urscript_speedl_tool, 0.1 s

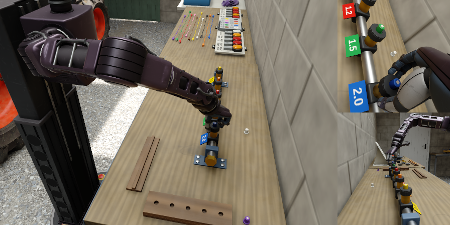R 156 545 652, 0 100 0, 81 0 58, 39, tips 12 13 105, 20 65 105, 5 65 105, -8 34 55, -18 33 50. Base. Camera 1495, 0 60 80, 100 0 0

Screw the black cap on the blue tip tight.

speedl(in_tool([0.000, -0.008, -0.005, 0.00, -0.02, -0.85]), a=5)
rq_move(132)
set_thumb([0.000, 0.000, 0.000])
set_index([0.000, 0.000, 0.000])
set_middle([0.000, 0.000, 0.000])
set_ring([0.000, 0.000, 0.000])
set_little([0.000, 0.000, 0.000])
set_base([0.000, 0.000, 0.00])
